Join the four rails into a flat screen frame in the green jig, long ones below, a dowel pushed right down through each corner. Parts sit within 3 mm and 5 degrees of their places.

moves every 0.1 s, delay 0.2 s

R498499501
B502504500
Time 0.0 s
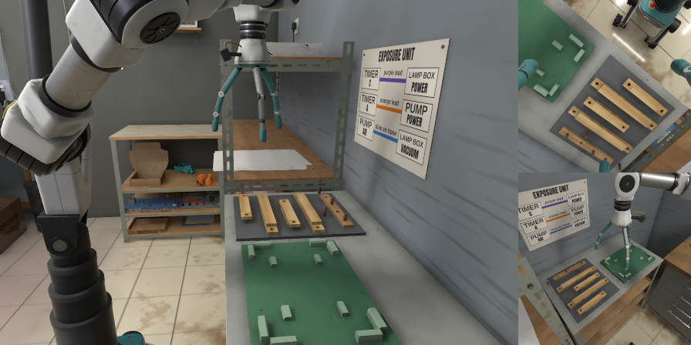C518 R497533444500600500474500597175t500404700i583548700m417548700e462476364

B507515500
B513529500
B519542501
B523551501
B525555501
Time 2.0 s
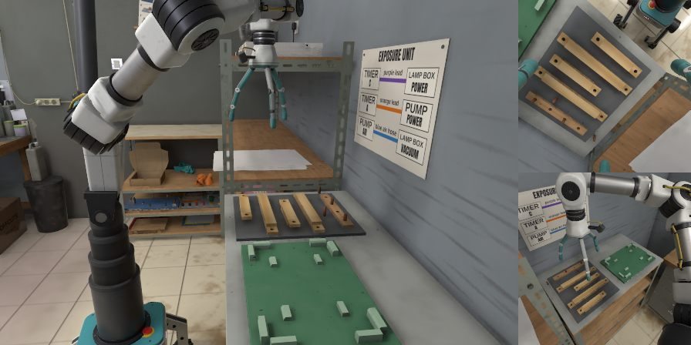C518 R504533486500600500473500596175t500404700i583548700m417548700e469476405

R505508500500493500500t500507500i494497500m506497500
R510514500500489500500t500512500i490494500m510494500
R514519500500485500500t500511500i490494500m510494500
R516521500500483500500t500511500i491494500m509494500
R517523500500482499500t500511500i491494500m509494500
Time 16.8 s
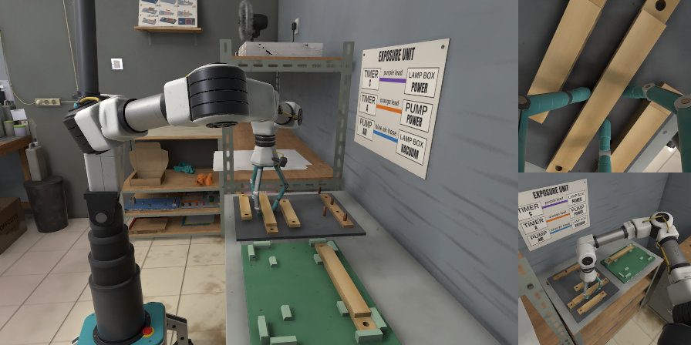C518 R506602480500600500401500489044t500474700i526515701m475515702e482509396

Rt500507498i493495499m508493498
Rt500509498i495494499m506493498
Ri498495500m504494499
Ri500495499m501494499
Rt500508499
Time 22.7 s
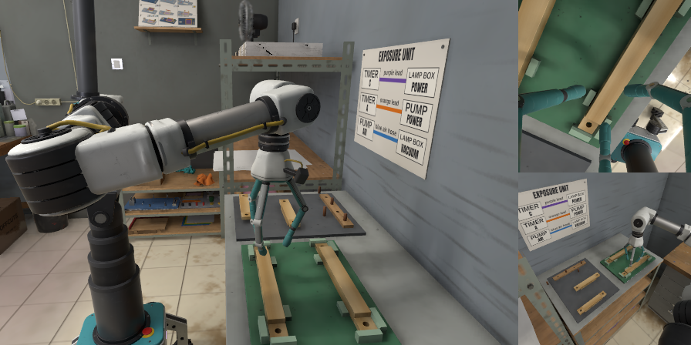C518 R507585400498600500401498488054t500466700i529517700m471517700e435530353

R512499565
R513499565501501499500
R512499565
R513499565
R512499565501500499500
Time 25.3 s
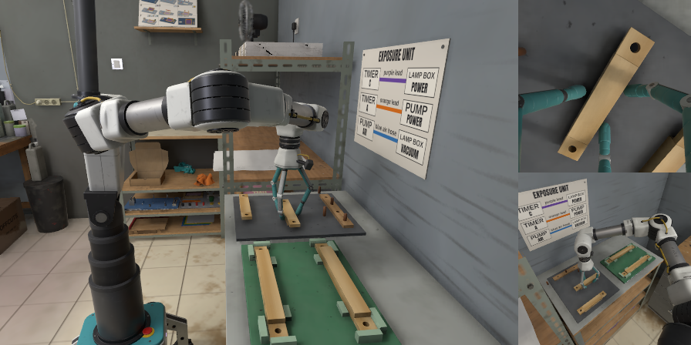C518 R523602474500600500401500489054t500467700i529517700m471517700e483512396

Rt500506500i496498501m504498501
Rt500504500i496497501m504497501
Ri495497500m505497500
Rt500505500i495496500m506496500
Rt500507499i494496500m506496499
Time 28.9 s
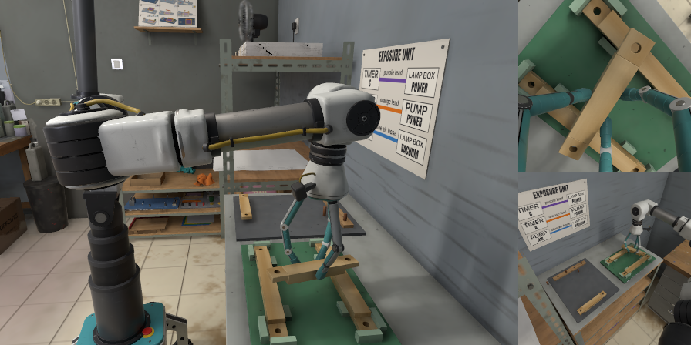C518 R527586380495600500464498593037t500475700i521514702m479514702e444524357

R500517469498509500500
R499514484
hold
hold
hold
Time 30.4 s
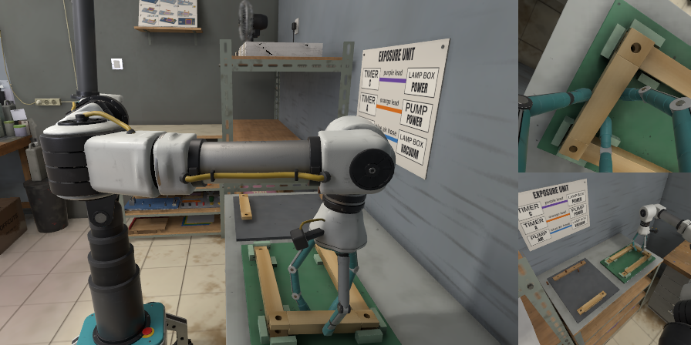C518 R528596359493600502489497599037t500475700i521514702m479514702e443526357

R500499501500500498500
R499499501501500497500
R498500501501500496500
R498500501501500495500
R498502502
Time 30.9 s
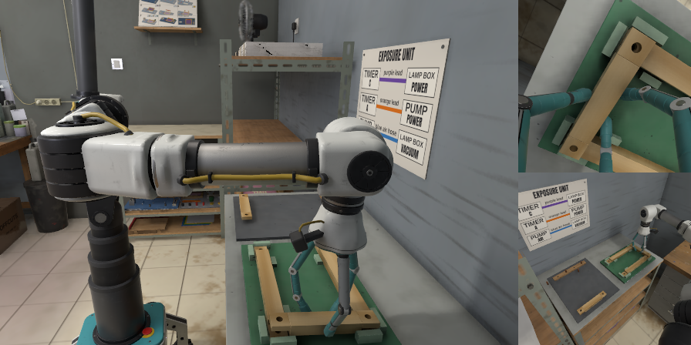C518 R529596359495600503489497599037t500475700i521514702m479514702e442527356

R498503502
R498503502
R498503501
R498502501
R497502501
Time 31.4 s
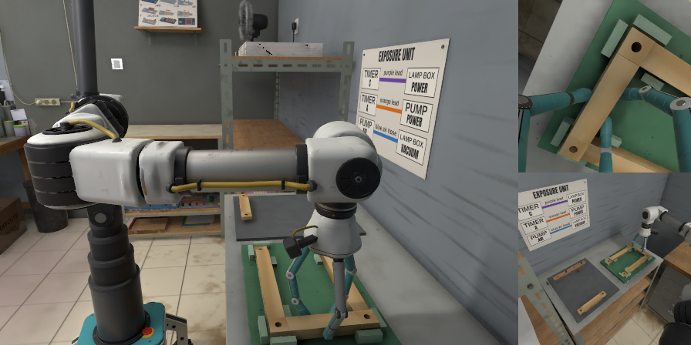C518 R529598359499600503489496599037t500475700i522514702m480514702e439529355

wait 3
Rt500500499i500497500m500497500
Rt500500499i500499500m500499500
Rt500499500i501500500m499500500
Ri502501500m499501500
Rt500499501i503501500m498501500
R499495501t500498500i503501500m497501500
R498485502t500495500i506503499m494503499
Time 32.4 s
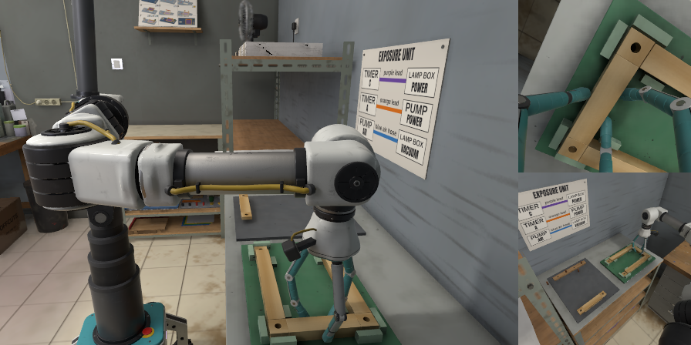C518 R528599359499600504489496599040t500473700i522515702m479515702e438529355

R497472506500498499500t500492499i507503498m492503498
R493463520500491499500t500495499i505502498m494502498
R488461537500484499500t500499500i502500499m498500499
R483470552499479500500
R480481562499478500500i499499500
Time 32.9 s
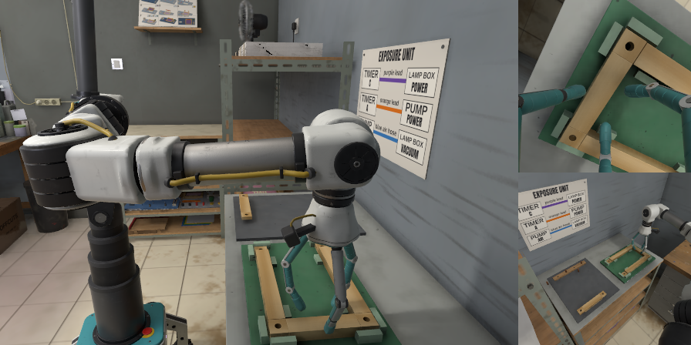C518 R528592361500600504486496599056t500466699i530518700m471518700e438529354

R479491566500477500500
R478496568500477500500m500499500
R478498568500477500500
R478499568500477500500
R479499568501477500500
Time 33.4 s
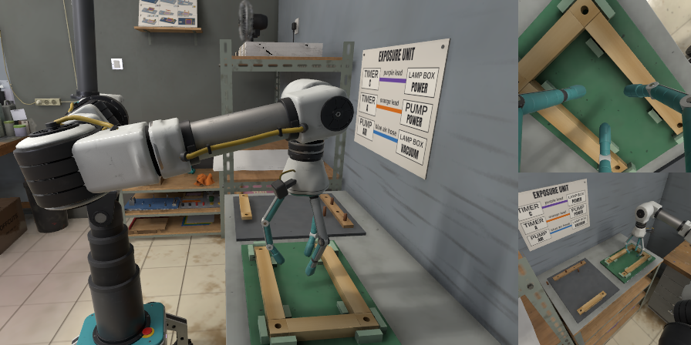C518 R520584386500600502455498589054t500467700i529517700m471517700e437528354

R479499568501477500500
R478499568501477500500
R478498567500477500500
R478498567500477500500
R479499567500478500500e526471520
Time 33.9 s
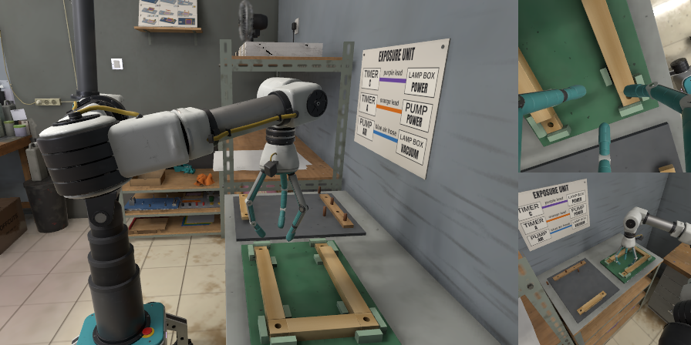C518 R511585415500600501428499569054t500467700i529517700m471517700e444525357

R479499568501478500500e526463522
R479498568501478500500
R477498568500477500500
R478499567500477500500
R478499567500477500500e536480540
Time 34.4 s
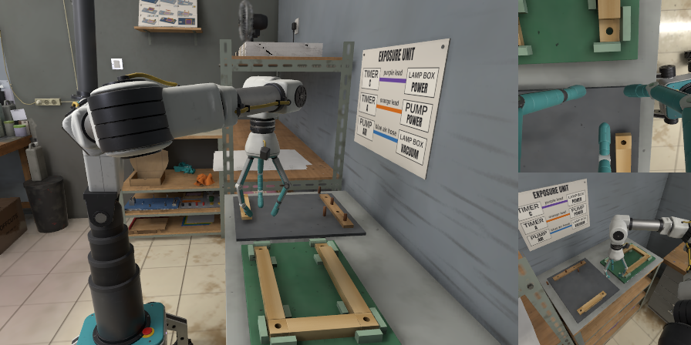C518 R502584443500600501409500541054t500467700i529517700m471517700e457513367

R479500567501477500500e535481544
R479505566501477500500e534483548
R480511563501478500500
R484517548501482500500
R489521532501487500500
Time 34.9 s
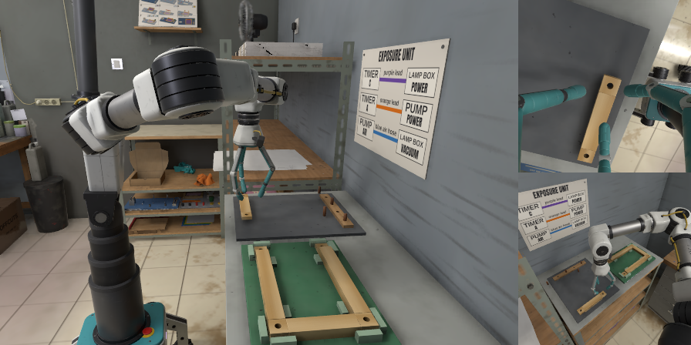C518 R493585472500600499400500508054t500467700i529517700m471517700e473503387

R494516515
hold
hold
hold
R499509500
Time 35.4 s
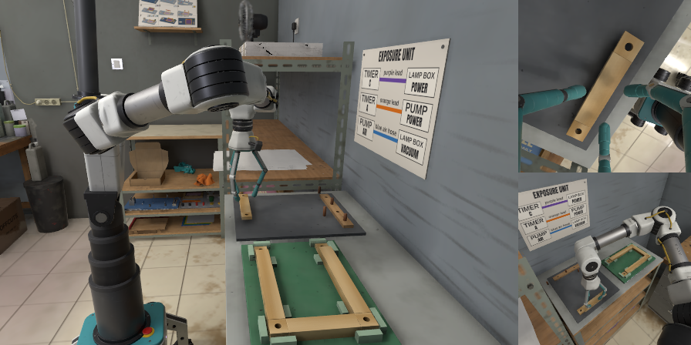C518 R489592486500600500401500489054t500467700i529517700m471517700e481502399

R499519500
R499526500
R499524501
R498516501
hold
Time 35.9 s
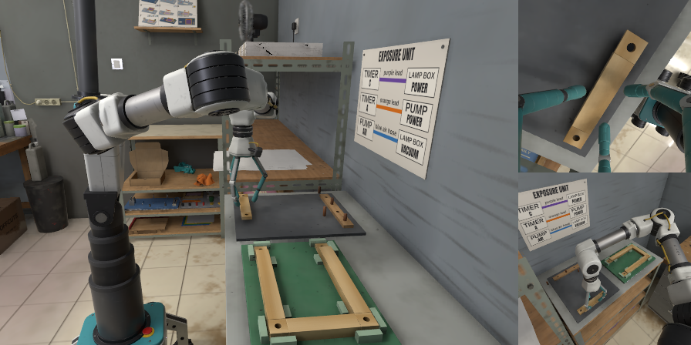C518 R489597485500600500401500490054t500467700i529517700m471517700e482505399

hold
hold
Rt500507500i494496500m506497500
R499499501i496497501m504498501
Rt500507500i496497501m504498501
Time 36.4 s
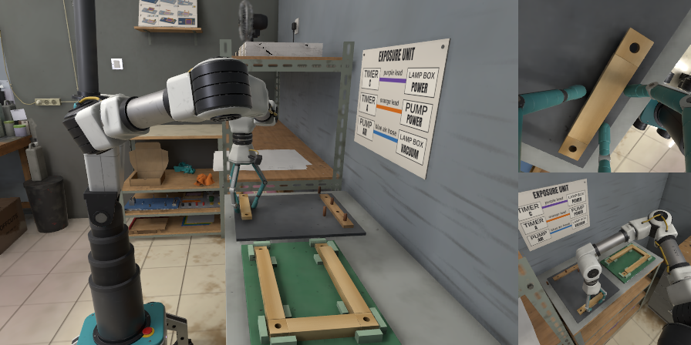C518 R489602485500600500401500490054t500467700i529517700m471517700e483507400

Ri495497501m504497501
Rt500505499i494497500m505497500
Rt500506499i494496500m506496500
Rt500508498i495496499m506496499
Rt500509498i497496500m503496500
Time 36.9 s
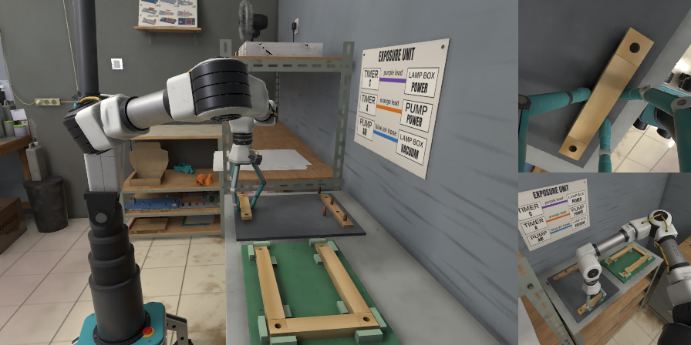C518 R489602485500600500401500490039t500474700i521514701m477514701e483507400

Ri499496500m501496500
Rm500496500
Ri500496499m500496500
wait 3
R499486500e496494498
R500473499e493489495
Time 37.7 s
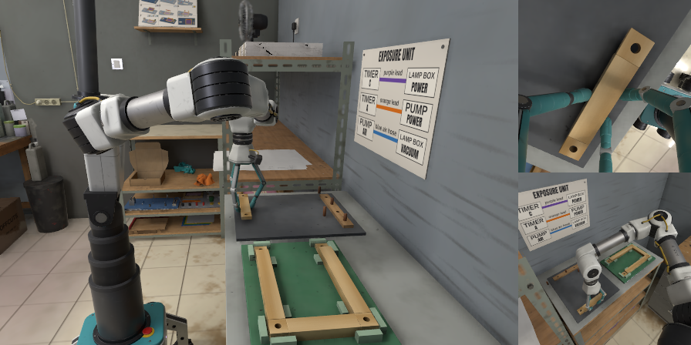C518 R489602485500600500401500490038t500475700i521514702m479514702e483507400

R503463493500506500500e488487488
R506464485499513500500e485489481
R510471477499519501500e483495475
R513479473499522501500e482498472
R514486470500524501500
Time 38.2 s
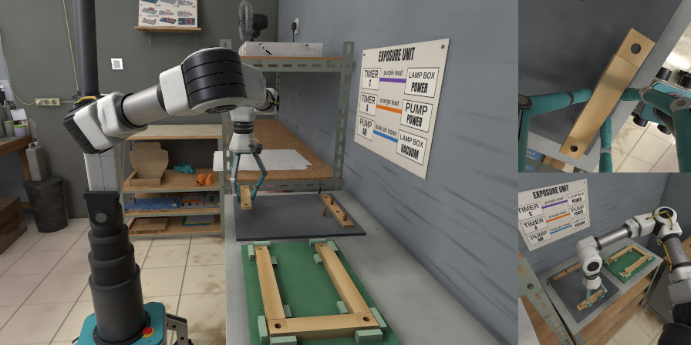C518 R490593484500600500400500493038t500475700i521514702m478514702e480503397

R515492468499524501500
R516495467499524501500
R516497467499524501500
R515498467499524500500
R515498468499524500500
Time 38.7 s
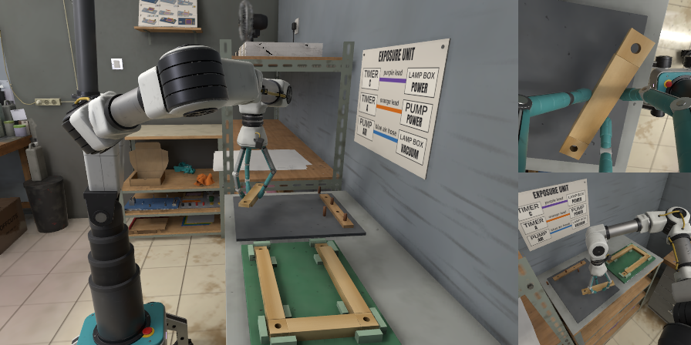C518 R497586470498600500404498530038t500475700i521514702m478514702e473503386

R515498468498524500500
R516499468498524501500e485507482
R516499467498524501500e485507483
R516499467498524501500e486508484
R516498467498524500500e486510484
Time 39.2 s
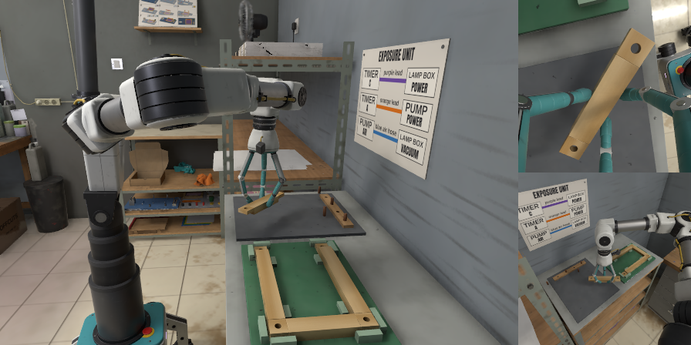C518 R504586456497600500421498562038t500475700i521514702m478514702e466507377

R515499467498524500500e487509486
R515499468499524500500e487508487
R515499468499524500500e488506489
R515500468498523501500
R516501467498523501500
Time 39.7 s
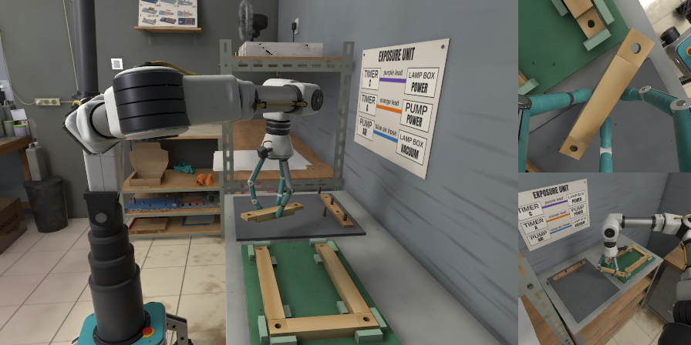C518 R511586441496600499448498586038t500475700i521514702m478514702e460510371

R515504468498523501500
R515507469498523500500e494514492
R512512474498517500500e495517492
R509516480e497513495
R505513488
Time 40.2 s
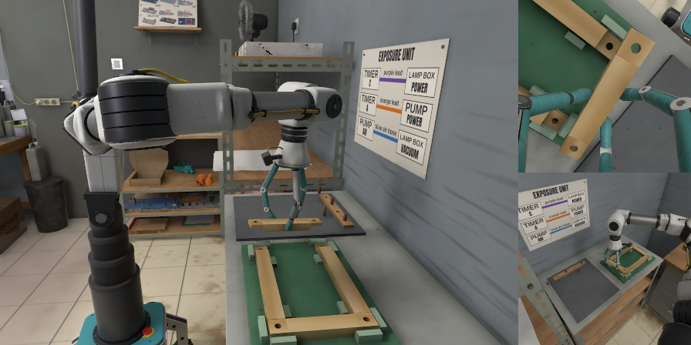C518 R518587427494600499481499598038t500475700i521514702m478514702e457514367

R502506495500501499500
R499500500
hold
hold
R499503501501500499500
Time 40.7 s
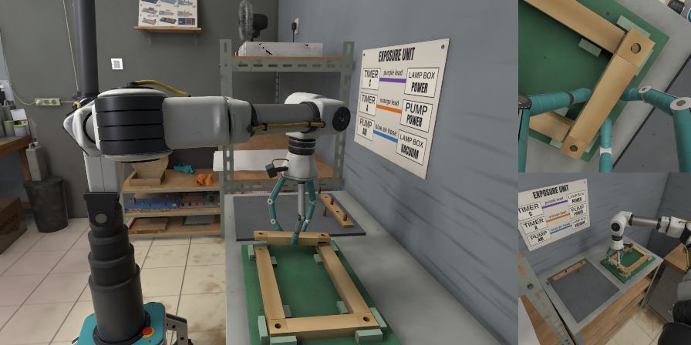C518 R521592421494600499489500599038t500475700i521514702m478514702e456517366

R498508500503500498500
R498510499
R498508499
R499504501501500500500
hold
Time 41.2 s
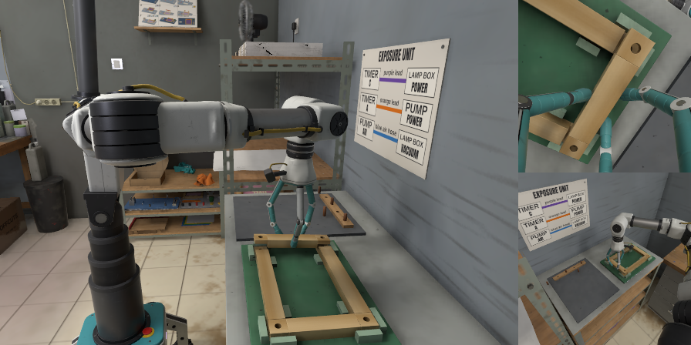C518 R521594421495600501489498599038t500475700i521514702m478514702e454519364

R500500501
R501499501500500499500
R501499501500500498500
R499499501500500497500
R498500501500500496500
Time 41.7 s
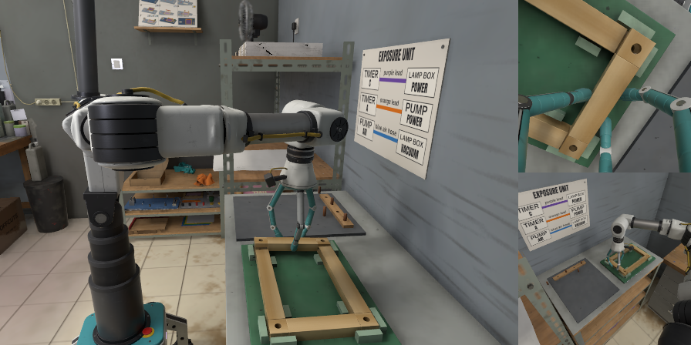C518 R521596421496600503489497599038t500475700i521514702m478514702e454519364

R497501501501500495500
R498502501
R498504501
R498504501500500499500
R498504501
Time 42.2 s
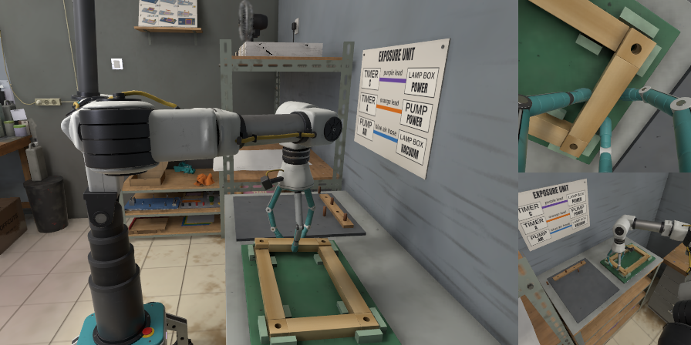C518 R522597421501600503489497599037t500475700i521514701m479514702e452521362

R497502501
R497501501
hold
hold
R498499501t500501500i500497500m500497500
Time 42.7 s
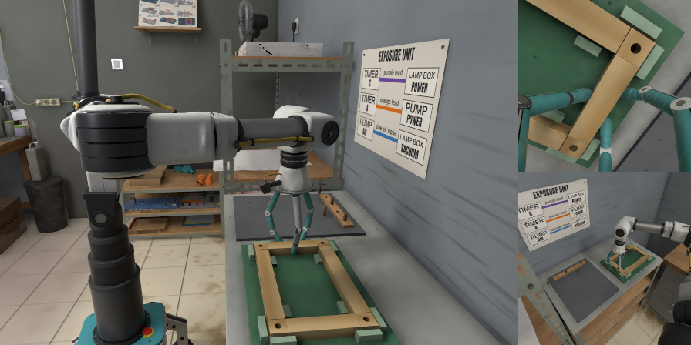C518 R521599421502600503489497599038t500475700i521514702m479514702e451521362

Rt500501500i500499500m500499500
Rt500499500i501500500m499500500
Ri502501500m499501500
Rt500499500m498501500
R499496500t500498500i503501500m497501500
R499487501t500494499i506503499m494503499
R500475504t500492499i508503498m492503498
R504465517t500495500i505502499m495502498
R510461531t500499500i502500499m498500498
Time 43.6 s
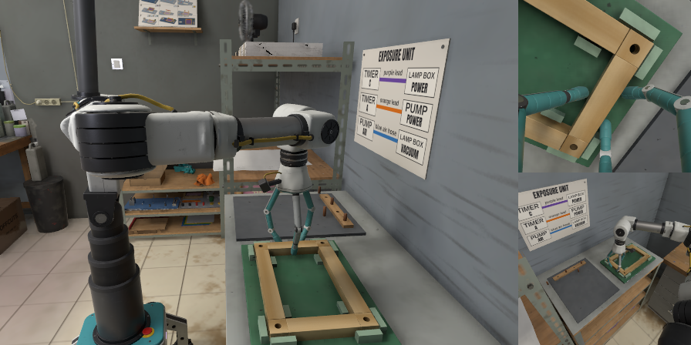C518 R521597421502600503489497599049t500469699i526517701m473517702e451521362

R516469547500500501500m501499499
R519480556t500501500e538474535
R520491561i500499500
R520495562501500500500
R520498562
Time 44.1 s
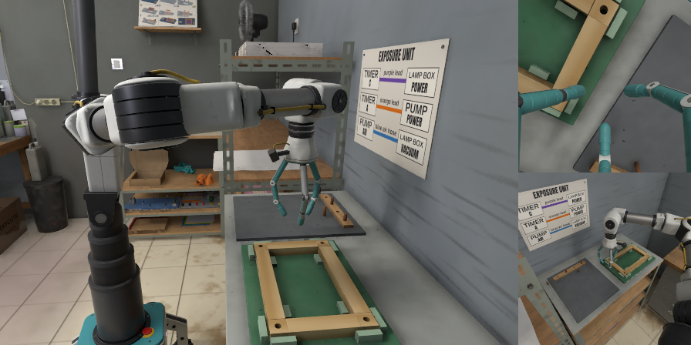C518 R527585437501600503489497599055t500466699i529517700m471517700e461513370

R520499562
R520499562
R520499563501500500500e531494549
R520499562502500500500e529494552
R520499563e526497552
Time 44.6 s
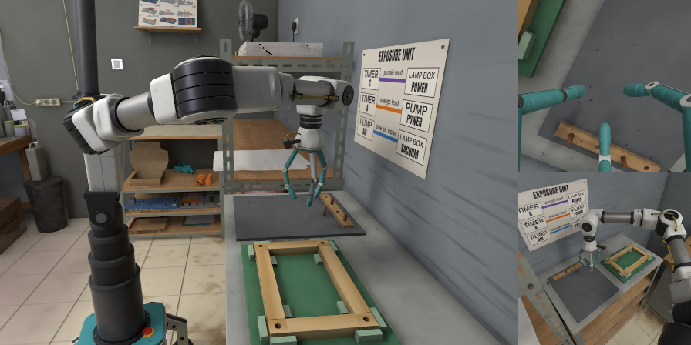C518 R536585464500600504489496599055t500467699i529517700m471517700e477507390

R520498562
R520498562
R520499562
R520499562501500500500
R520500562
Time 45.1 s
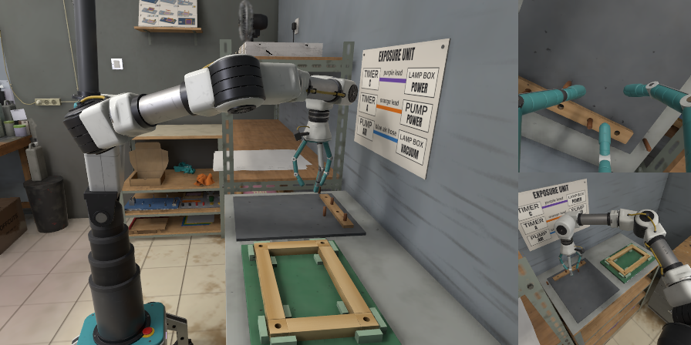C518 R545584491499600505489495599055t500467699i529517700m471517700e489505414

R520501562
R519507560501500499500
R517513556
R512520541
R507522526
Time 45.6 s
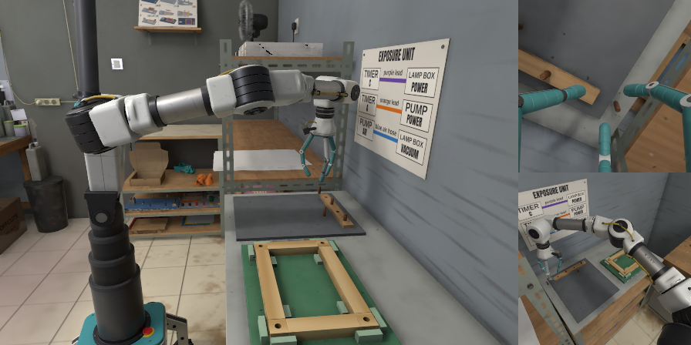C518 R553585515498600506489494599055t500467699i529517700m471517700e495509443

R503516511
hold
hold
hold
hold
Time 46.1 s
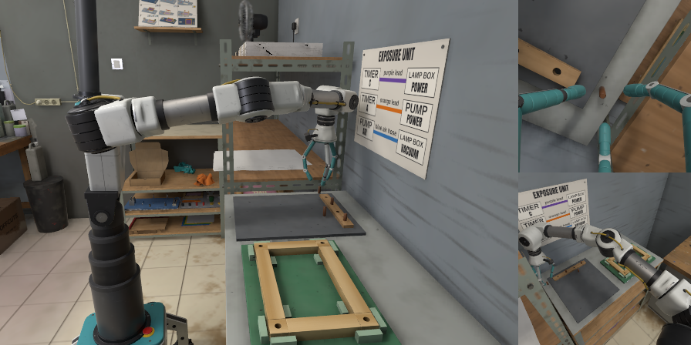C518 R557593526499600506489493599055t500467699i529517700m471517700e495516456

hold
R498502501t500505500i495497500m505497500
R498505500t500511500i490494500m510494500
R498509500t500512500i489494500m510494500
R499511500t500512500i489494500m510494500
R498511500t500502499i496498499m503498499
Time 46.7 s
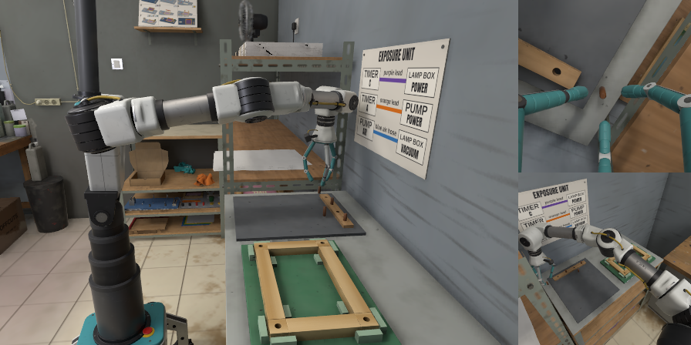C518 R557594526499600507489493599044t500472699i525514700m475514700e495517456

R498511500t500507498i491495497m509494497
R498508500t500503500i497499500m503498500
R499506500t500502500i496498500m503498500
R499503501t500506499i491495498m508496498
Rt500500501i500499500m501500500
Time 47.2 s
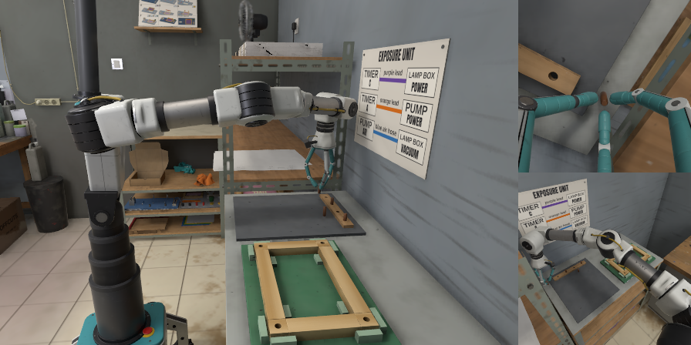C518 R557599526499600507489493599015t500485698i511507698m488507698e496519456

Rt500504499i495497498m505497498
Rt500497501i506504502m495503502
Rt500498501i505503502m496502502
hold
hold
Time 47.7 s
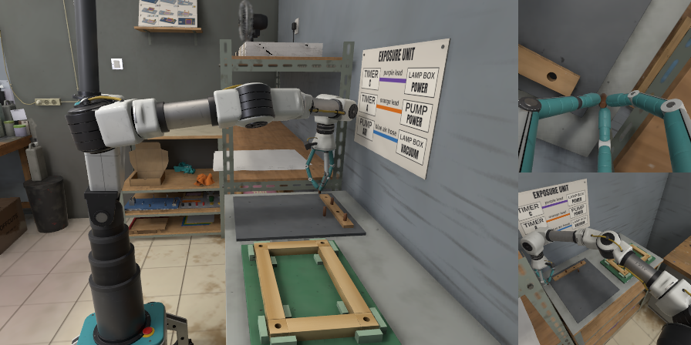C518 R557600526499600507489493599009t500487698i508505698m491505698e496520456

hold
hold
hold
Rt500503500i497498500m503499500
Rt500506500i495497500m505497500
hold
